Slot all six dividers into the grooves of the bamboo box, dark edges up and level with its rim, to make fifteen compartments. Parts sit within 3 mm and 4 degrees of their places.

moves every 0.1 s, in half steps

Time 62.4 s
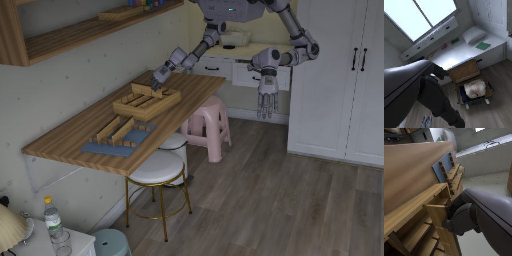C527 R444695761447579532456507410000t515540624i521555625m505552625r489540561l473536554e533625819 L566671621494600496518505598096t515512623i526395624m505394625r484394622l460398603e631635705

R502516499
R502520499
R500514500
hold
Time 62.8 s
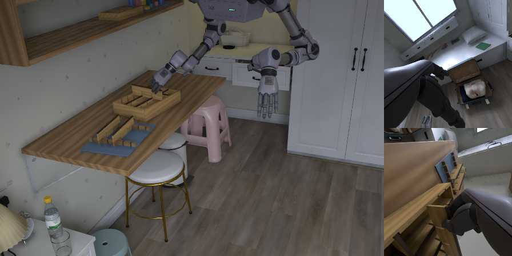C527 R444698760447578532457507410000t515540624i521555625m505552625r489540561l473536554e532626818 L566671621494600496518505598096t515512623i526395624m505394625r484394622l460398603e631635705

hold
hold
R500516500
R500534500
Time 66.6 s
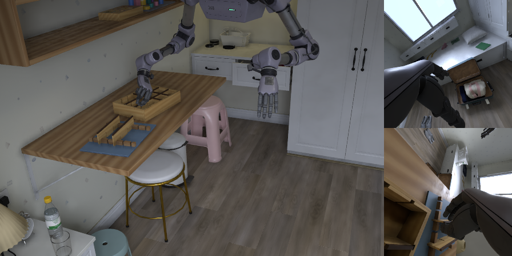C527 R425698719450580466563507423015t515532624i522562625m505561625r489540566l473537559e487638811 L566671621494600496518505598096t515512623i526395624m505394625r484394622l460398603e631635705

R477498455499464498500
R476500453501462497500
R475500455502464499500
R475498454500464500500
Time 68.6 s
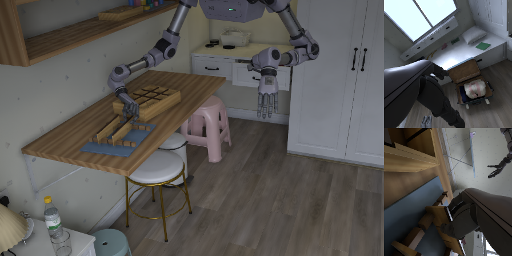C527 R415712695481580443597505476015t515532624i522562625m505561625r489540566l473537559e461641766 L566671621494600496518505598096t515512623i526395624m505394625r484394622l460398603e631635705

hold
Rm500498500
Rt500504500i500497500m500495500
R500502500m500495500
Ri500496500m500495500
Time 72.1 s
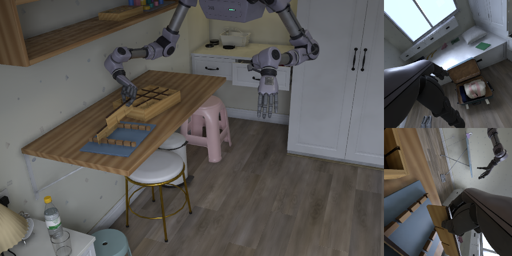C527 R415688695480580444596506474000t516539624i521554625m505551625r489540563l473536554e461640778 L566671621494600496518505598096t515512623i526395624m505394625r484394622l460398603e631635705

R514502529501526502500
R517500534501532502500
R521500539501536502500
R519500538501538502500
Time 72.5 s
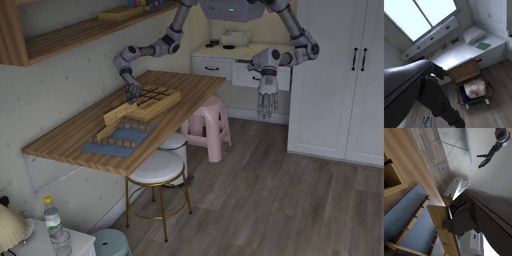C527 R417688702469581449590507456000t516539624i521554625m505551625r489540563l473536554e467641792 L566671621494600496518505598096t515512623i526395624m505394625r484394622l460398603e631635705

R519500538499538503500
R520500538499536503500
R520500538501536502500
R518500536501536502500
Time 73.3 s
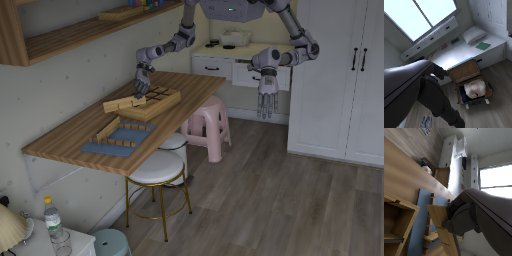C527 R425688720445580476549509413000t516539624i521554625m505551625r489540563l473536554e490638812 L566671621494600496518505598096t515512623i526395624m505394625r484394622l460398603e631635705

R518502536501536502500
R518500536501538502500
R519500538501538502500
R518500536501536504500
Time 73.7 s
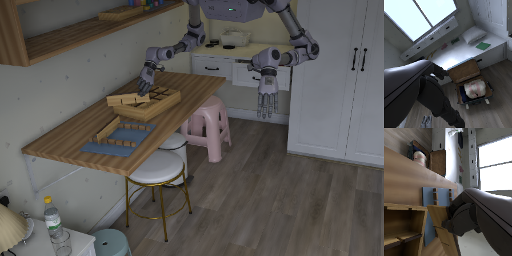C527 R428688729440580493523509403000t516539624i521554625m505551625r489540563l473536554e504637813 L566671621494600496518505598096t515512623i526395624m505394625r484394622l460398603e631635705

R518500536501536504500
R516500537501538502500
R516502537501538502500
R515502535503538503500
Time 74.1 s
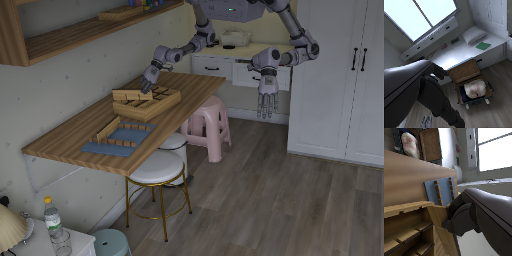C527 R431688736439579508499509400000t516539624i521554625m505551625r489540563l473536554e518637811 L566671621494600496518505598096t515512623i526395624m505394625r484394622l460398603e631635705

R516502537503538503500
R515502535501536502500
R514506536501534502500
R512514532501532502500
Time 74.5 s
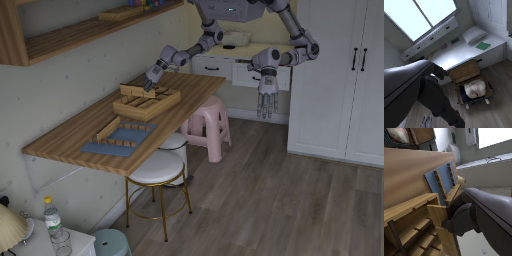C527 R435689746444578527469510405000t516539624i521554625m505551625r489540563l473536554e528635808 L566671621494600496518505598096t515512623i526395624m505394625r484394622l460398603e631635705

R509526522503524501500
R506532513501514502500
R502524506501506502500
hold
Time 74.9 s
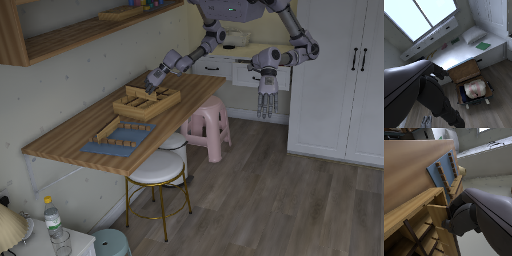C527 R437695750447577534458510410000t516539624i521554625m505551625r489540563l473536554e531635806 L566671621494600496518505598096t515512623i526395624m505394625r484394622l460398603e631635705

hold
hold
R500502500
R501506502
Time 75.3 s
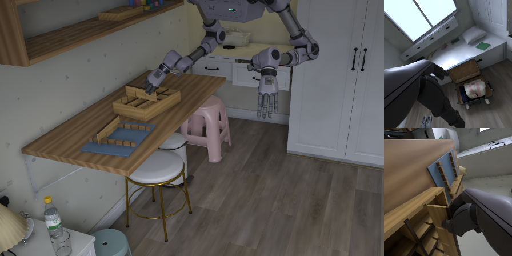C527 R437695750447577534458510410000t516539624i521554625m505551625r489540563l473536554e530635806 L566671621494600496518505598096t515512623i526395624m505394625r484394622l460398603e631635705

R501514502
R500520500
R502514499
hold
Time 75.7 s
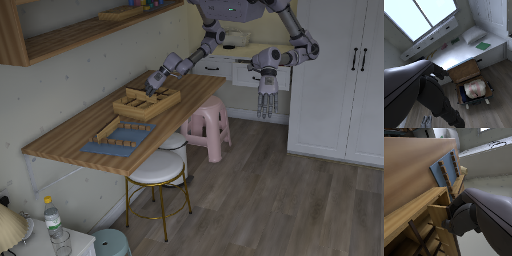C527 R437698750447577534458510410000t516539624i521554625m505551625r489540563l473536554e530635806 L566671621494600496518505598096t515512623i526395624m505394625r484394622l460398603e631635705

R500500500
hold
hold
hold
R500516500
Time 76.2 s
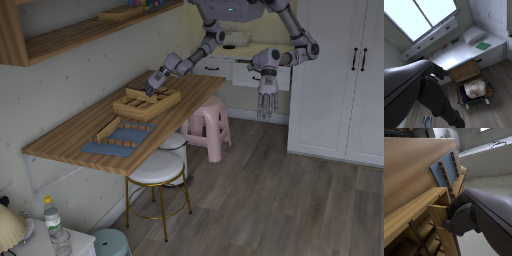C527 R437698750447577534458510410000t516539624i521554625m505551625r489540563l473536554e530635806 L566671621494600496518505598096t515512623i526395624m505394625r484394622l460398603e631635705

R500534500
R500546500
R500548500
R500546500
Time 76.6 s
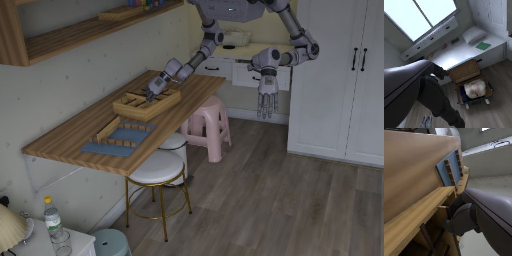C527 R437706750447577534458511410000t516539624i521554625m505551625r489540563l473536554e527637805 L566671621494600496518505598096t515512623i526395624m505394625r484394622l460398603e631635705

R500540500
R500522500
hold
Ri499489495
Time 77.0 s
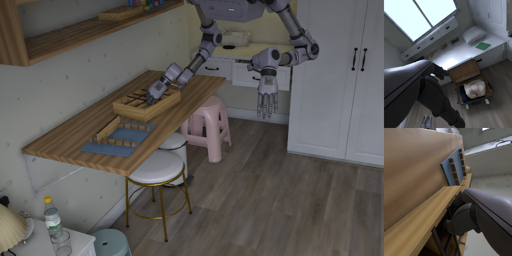C527 R437712750447577534457510410000t516539624i521554625m505551625r489540563l473536554e526638804 L566671621494600496518505598096t515512623i526395624m505394625r484394622l460398603e631635705

hold
hold
R502504499
R500506500
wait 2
R500504500500500500500
hold
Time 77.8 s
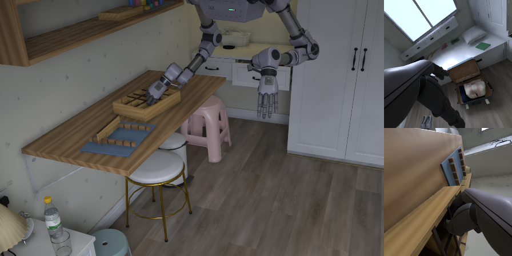C527 R437712750447578533457509410000t516539624i521554625m505551625r489540563l473536554e525638805 L566671621494600496518505598096t515512623i526395624m505394625r484394622l460398603e631635705

hold
R500502500t504525489i499491497m500487493
R500500500500500500500t501509497i500497499m500496498
Rt500499500i500501500m500501500
hold
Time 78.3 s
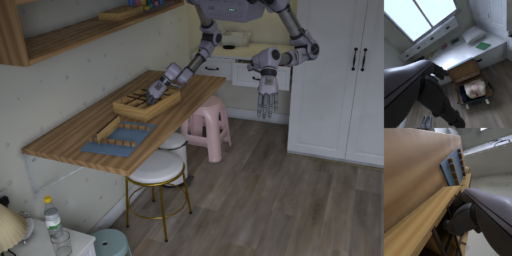C527 R437712750448579532457509410001t516538624i521555625m505553626r489540563l473536554e525638805 L566671621494600496518505598096t515512623i526395624m505394625r484394622l460398603e631635705

hold
R500496500t500500499i500501500m500501500
R500478500t500498500i500503500m500503500
R499458498502498499500t499494500i501508500m500508499r500500501l500500502
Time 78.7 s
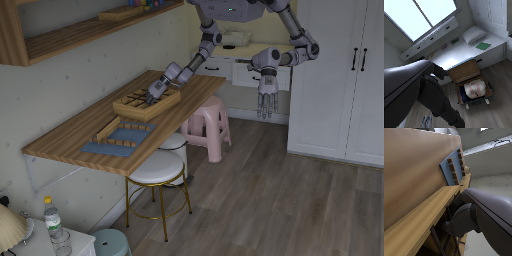C527 R437710750447579533457509410005t516536624i521557625m505554626r489540563l473536554e526637805 L566671621494600496518505598096t515512623i526395624m505394625r484394622l460398603e631635705

R493444492500490500500m500508499r500500502l500501503
R484440482500480500500t499497500i500503500m500505500r500500502l500501504
R477458476500472500500r500500502l500501503
R474478471500468500500
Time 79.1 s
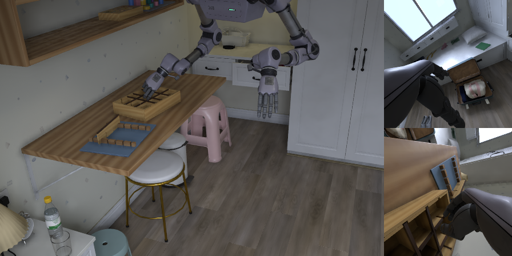C527 R434699746444579525470509405016t515531624i522563625m505562625r489540565l473537558e524636808 L566671621494600496518505598096t515512623i526395624m505394625r484394622l460398603e631635705

R473492469500466500500l500500501
R471496467499462498500l500500501
R471498467499462498500
R471498469499464498500
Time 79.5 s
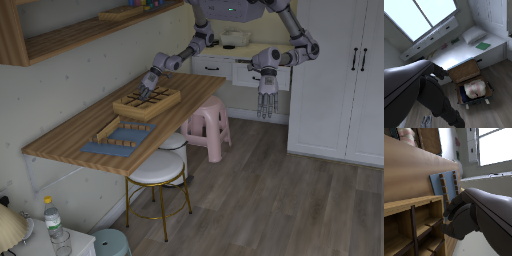C527 R427698739439579509496509400016t515531624i522562625m505562625r489540566l473537559e513638811 L566671621494600496518505598096t515512623i526395624m505394625r484394622l460398603e631635705

R471498467499464498500
R469498468497464499500
R469500468497462499500
R471500467499462498500
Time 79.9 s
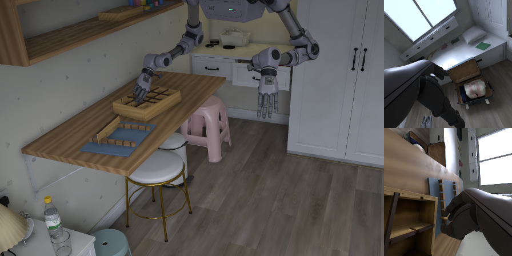C527 R421698731440579492523508403015t515531624i522562625m505562625r489540566l473537560e498637813 L566671621494600496518505598096t515512623i526395624m505394625r484394622l460398603e631635705

R471500467499462498500
R469498468499464498500
R469498470499464498500
R469498468499462498500
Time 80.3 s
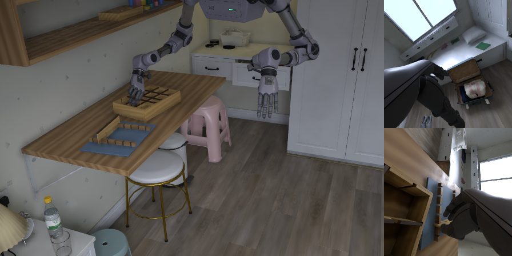C527 R415698724444580476549508413015t515531624i522562625m505562625r489540566l473537560e482637811 L566671621494600496518505598096t515512623i526395624m505394625r484394622l460398603e631635705

R468500466499462498500
R468500466499462498500
R471498467499464498500
R469498468499464498500
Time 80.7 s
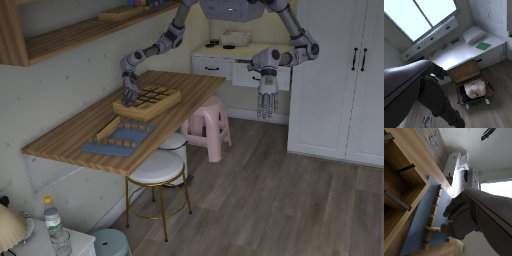C527 R408698716454580461571507430015t515531624i522562625m505562625r489540566l473537560e469637803 L566671621494600496518505598096t515512623i526395624m505394625r484394622l460398603e631635705

R468498466499464498500
R468500466499464498500
R468500466499462498500
R466500467499464498500
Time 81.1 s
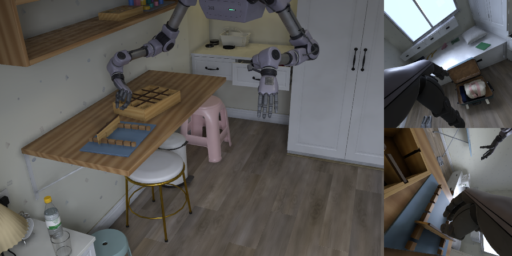C527 R402697708467580450588506452015t515531624i522562625m505562625r489540566l473537560e458637788 L566671621494600496518505598096t515512623i526395624m505394625r484394622l460398603e631635705

R469506468500466500500
R474512471500470500500
R480522477500476500500
R485528486500484500500
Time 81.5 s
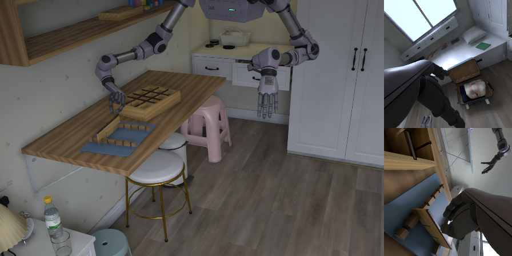C527 R396700702479579443596505473015t515531624i522562625m505562625r489540566l473537560e449634770 L566671621494600496518505598096t515512623i526395624m505394625r484394622l460398603e631635705

R496520493
R499508498502498499500
R501502502
hold
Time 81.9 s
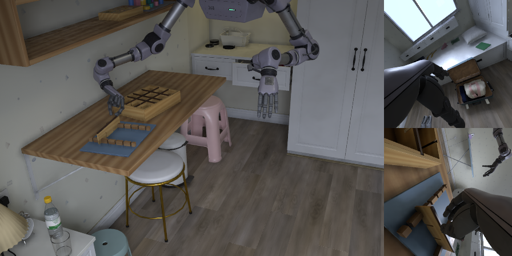C527 R396702701482579442597505476015t515531624i522562625m505562625r489540566l473537560e447632764 L566671621494600496518505598096t515512623i526395624m505394625r484394622l460398603e631635705

R498502501
R500518500
R500532500
R498540501
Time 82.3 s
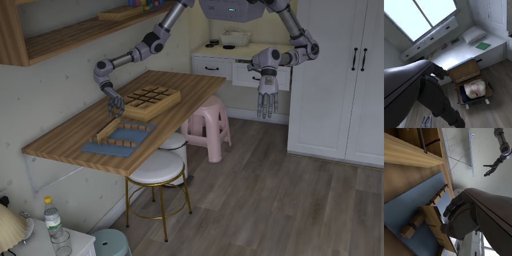C527 R396706701482580442597505476015t515531624i522562625m505562625r489540566l473537560e446632762 L566671621494600496518505598096t515512623i526395624m505394625r484394622l460398603e631635705

R496536501501502502500
R498522501
hold
hold
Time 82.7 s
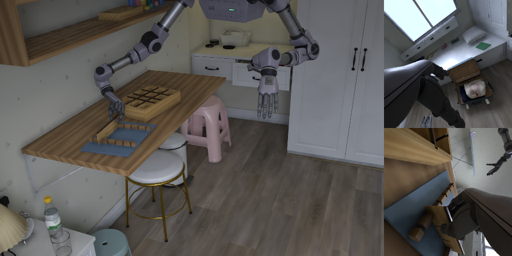C527 R395711701481579442597505475015t515531624i522562625m505562625r489540566l473537560e445630757 L566671621494600496518505598096t515512623i526395624m505394625r484394622l460398603e631635705

hold
Rt500501500m500499500
Rt500504500i500497500m500495500
hold
Rt500504500i500496500m500495500
Rt500503500i500496500m500495500
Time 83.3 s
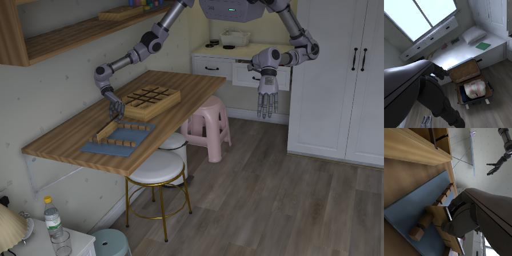C527 R395711701481580443597506475008t515535624i522559625m505557625r489540566l473537560e445630757 L566671621494600496518505598096t515512623i526395624m505394625r484394622l460398603e631635705

Rt500503500i500496500m500495500
Rt500503500i500496500m500495500
Rt500499500i500496500m500500499
Ri500496500m500501499
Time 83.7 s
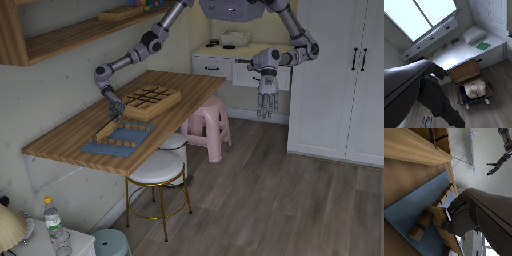C527 R395711701481580443597506475003t515536625i521555625m505553626r489540566l473537560e445630757 L566671621494600496518505598096t515512623i526395624m505394625r484394622l460398603e631635705

Rt501508498i500498499m500495498
Rt502522492i499492496m500489495r500501498l500500498
Rt504533485i499486493m500484492r500500497
Rt506534483i499484493m500483491l500499495
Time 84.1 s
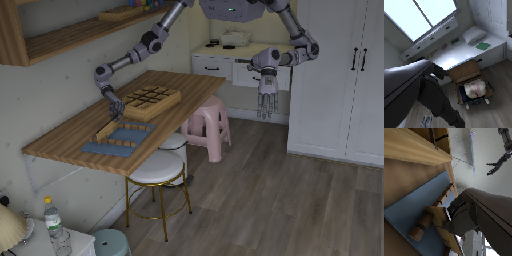C527 R395711701481580443597506475000t515538624i521554625m505552625r489540565l473537558e445630757 L566671621494600496518505598096t515512623i526395624m505394625r484394622l460398603e631635705

Rm500483490
Rt506532483
hold
hold
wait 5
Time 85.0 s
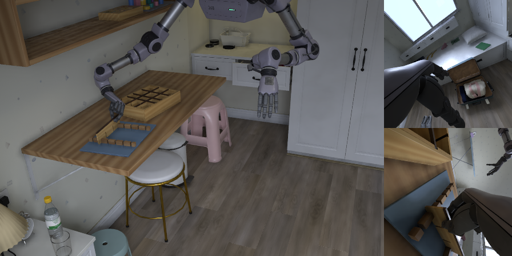C527 R395711701481580442597505476000t515539624i521554625m505552625r489540563l473536554e445630757 L566671621494600496518505598096t515512623i526395624m505394625r484394622l460398603e631635705

R498476501
R498448501
R501426502
R500412500
